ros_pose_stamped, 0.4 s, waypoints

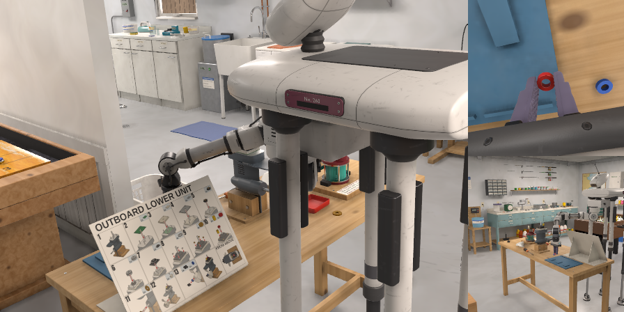R 778 24 55, 1 1 -100, 7 -100 -1, 21. Base. Camera -610 892 858, 73 -60 -33, -65 -75 -7
pose: {position: {x: 0.7782, y: 0.0237, z: 0.0551}, orientation: {x: -0.999, y: -0.034, z: -0.004, w: 0.003}}
gripper: {position: 0.0214}
base: {forward: 0.0000, left: 0.0000, turn_left: 0.000}

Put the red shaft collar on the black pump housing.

pose: {position: {x: 0.7703, y: -0.0723, z: 0.1715}, orientation: {x: -0.999, y: -0.033, z: -0.003, w: 0.002}}
gripper: {position: 0.0179}
base: {forward: -0.0002, left: -0.0001, turn_left: 0.000}
